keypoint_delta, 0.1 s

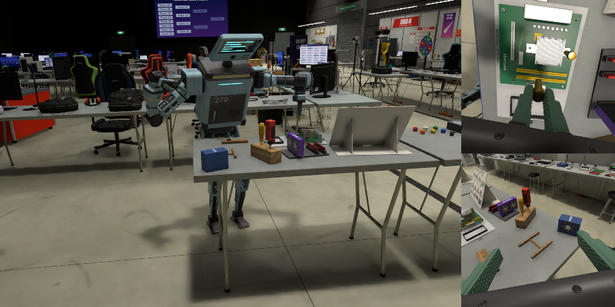R -316 255 2064, 74 36 -56, -54 -18 -82, 110. L 426 426 2152, 0 100 0, 0 0 -100, 17. Base. Camera 611, -1 30 95, 100 2 0

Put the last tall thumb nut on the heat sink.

R500500500 L507508509503500517497500484 B500500500
